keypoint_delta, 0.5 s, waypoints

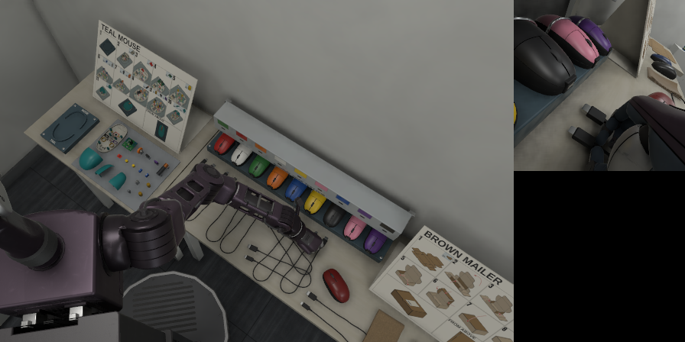R 201 1296 373, 10 98 15, 83 0 -56, 0, tips 15 31 90, 15 47 91, 5 37 63, -8 34 55, -18 33 50. Base. Camera 1293, 2 90 43, 100 -2 0

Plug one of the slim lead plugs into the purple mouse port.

R491506487520491529520490529t500497500i501493499m500500500r500500501l501500500 B500500500
